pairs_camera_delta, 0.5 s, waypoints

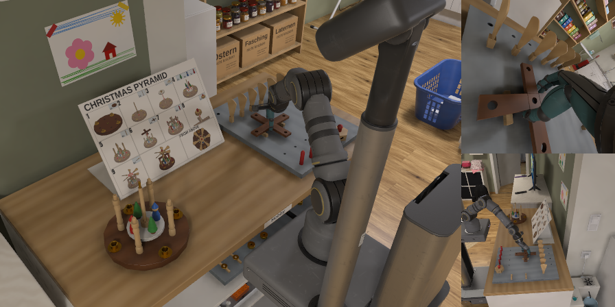R 140 -106 1611, -2 78 63, 1 -63 78, 46, tips 13 10 104, 19 70 106, 6 68 105. Base. Camera 971, 1 -78 -63

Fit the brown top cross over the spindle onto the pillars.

position x=+0 y=-17 z=-14 grip=-17 thumb thumb_x=+1 thumb_y=+23 thumb_z=-4 index index_x=+0 index_y=-13 index_z=-2 middle middle_x=-1 middle_y=-13 middle_z=-3 | base forward=+0 left=+0 turn_left=+0.0
